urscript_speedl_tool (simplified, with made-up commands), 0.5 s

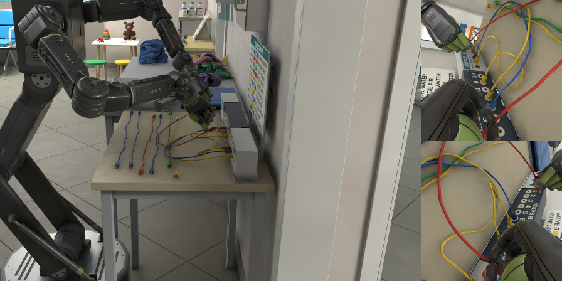R 11 514 1477, 58 80 -17, 0 21 98, 0, tips 17 37 106, 19 55 108, 7 45 63, -10 43 56, -22 42 51. L 3 509 1731, 57 82 4, -6 -1 100, 0, tips 18 -36 107, 19 -54 108, 7 -45 63, -10 -43 56, -22 -42 51. Base. Camera 597, 1 34 94, 100 -3 0

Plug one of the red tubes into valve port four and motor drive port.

right: speedl(in_tool([-0.031, 0.011, 0.013, -0.05, 0.05, -0.05]), a=5)
right: rq_move(255)
right: set_thumb([0.000, -0.002, 0.002])
right: set_index([-0.002, 0.003, 0.002])
right: set_middle([0.000, -0.002, 0.004])
right: set_ring([0.000, -0.001, 0.003])
right: set_little([0.001, -0.002, 0.004])
left: speedl(in_tool([-0.031, -0.032, 0.019, 0.00, 0.05, 0.02]), a=5)
left: rq_move(255)
left: set_thumb([-0.001, 0.004, 0.002])
left: set_index([0.000, -0.004, 0.002])
left: set_middle([0.000, 0.000, 0.003])
left: set_ring([0.000, 0.002, 0.003])
left: set_little([0.001, 0.002, 0.004])
set_base([0.000, 0.000, 0.000])
